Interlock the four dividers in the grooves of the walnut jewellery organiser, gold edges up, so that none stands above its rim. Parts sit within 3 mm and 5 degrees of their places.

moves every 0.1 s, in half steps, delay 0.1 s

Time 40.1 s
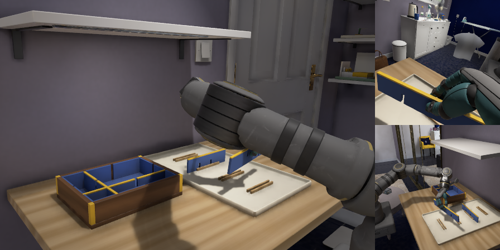C514 R546561453530585544584499445002t513531605i518546606m503546606e521522368

R386494543500422498500
R384498538500422498500
R385500530500422498500e494484464
R385500522500420498500
R387500513500420498500
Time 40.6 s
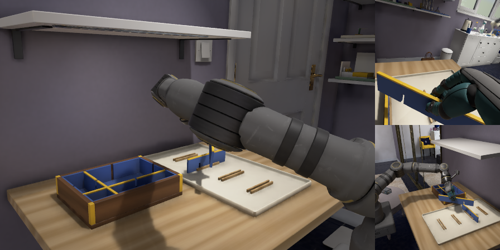C514 R520560461503585553600497500002t513531605i518546606m503546606e519521361

R390500507500420498500
R396498501500422498500
R400500495502422498500
R407500486502422498500
R411500482502420500500
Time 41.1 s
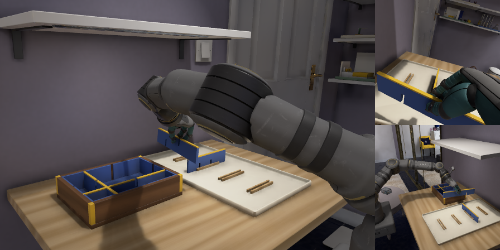C514 R498560462477585547586495551002t513531605i518546606m503546606e519515354

R419500476500420500500
R427500473500420500500
R434502469502422498500
R442500467502422500500
R450500464502424500500
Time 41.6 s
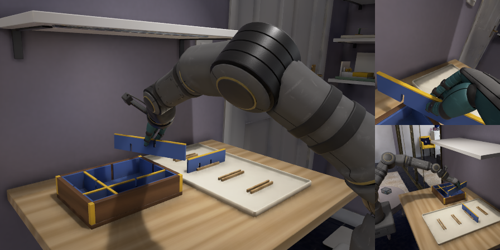C514 R479560457456585527543494590002t513531605i518546606m503546606e526504352

R456498462502428500500e581438562
R466496466502436500500e562458549
R475496471500446502500e537478530
R483496475500454502500e517492517
R483498477500458502500e509498512
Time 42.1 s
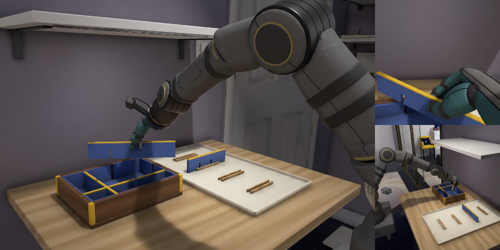C514 R469560448448586502490492599002t513532605i518546606m503546606e539493361

R481502471502450500500e505502516
R478506465502436500500e497510520
R478512459502428502500e487518521
R480516461502430502500e479528521
R486520469502446502500e477528517
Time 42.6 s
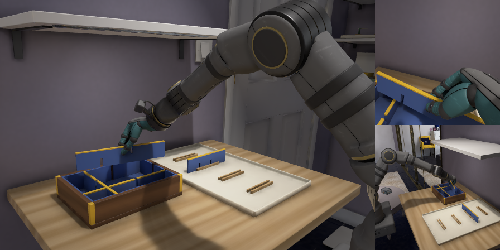C514 R465561440451585481450490586002t513532605i518546606m503546606e539494364

R491518478500462502500e481524513
Re488516507
R500504496500492500500
R502500500500498500500
hold
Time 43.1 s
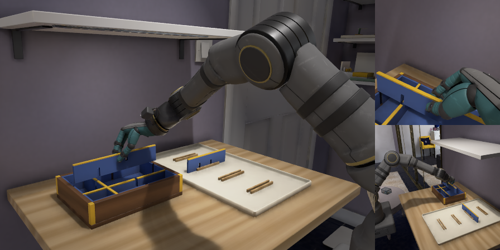C514 R463564436456585472433489573002t513532605i518546606m503546606e535498367

hold
R498502502
R496504502502502502500e492506496
R496506502e488508493
R496506502e488508491
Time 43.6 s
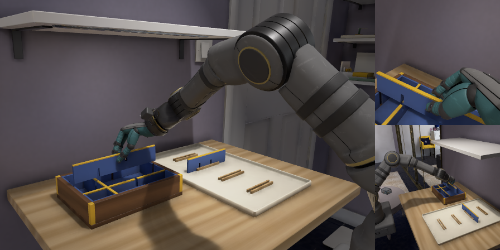C514 R463564436455585472433489573002t513532605i518546606m503546606e535499367

R498506500502500500500e488508493
R500508500e488508493
R500506498502500500500e488508491
R500508498e488508493
R500506500e490510494
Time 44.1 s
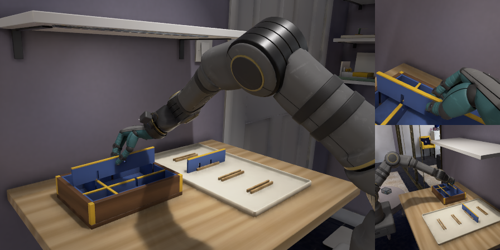C514 R462566436455585474433487573002t513532605i518546606m503546606e532501365

R500506502498500502500e490510496
R502506502496500504500e490512498
R502506502496500504500e490512500
R502504502
hold
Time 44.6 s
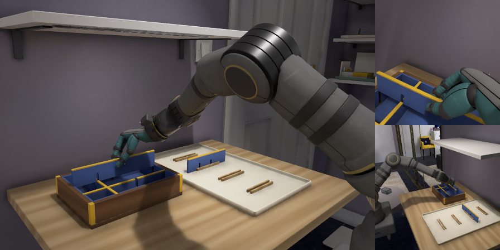C514 R462568436454584472434488574002t513532605i518546606m503546606e530503364

hold
R502502502
R502506502e492508498
R502512502e488514497
R500518500e484518495
R500524500e484520497
